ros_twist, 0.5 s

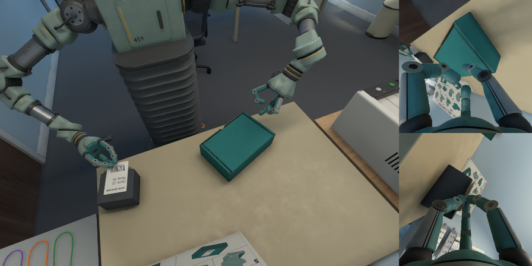R 443 -253 79, 76 64 -14, 11 9 99, 2, tips 0 -8 148, 8 6 148, -7 5 148. L 436 328 137, 12 -56 -82, -14 81 -57, 9, tips 0 0 147, 16 -9 108, -17 -9 109. Base. Camera 859 9 704, -58 10 -81, 27 96 -7

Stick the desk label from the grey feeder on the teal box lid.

right_twist: {linear: {x: 0.000, y: 0.000, z: 0.000}, angular: {x: 0.00, y: 0.00, z: 0.00}}
right_gripper: {position: 0.001}
right_thumb: {thumb_x: 0.000, thumb_y: 0.020, thumb_z: -0.013}
right_index: {index_x: -0.029, index_y: -0.019, index_z: -0.022}
right_middle: {middle_x: 0.025, middle_y: -0.016, middle_z: -0.022}
left_twist: {linear: {x: 0.000, y: 0.000, z: 0.000}, angular: {x: 0.00, y: 0.00, z: 0.00}}
left_gripper: {position: 0.009}
left_thumb: {thumb_x: 0.000, thumb_y: 0.000, thumb_z: 0.000}
left_index: {index_x: 0.000, index_y: 0.000, index_z: 0.000}
left_middle: {middle_x: 0.000, middle_y: 0.000, middle_z: 0.000}
cmd_vel: {linear: {x: 0.000, y: 0.000}, angular: {z: 0.000}}
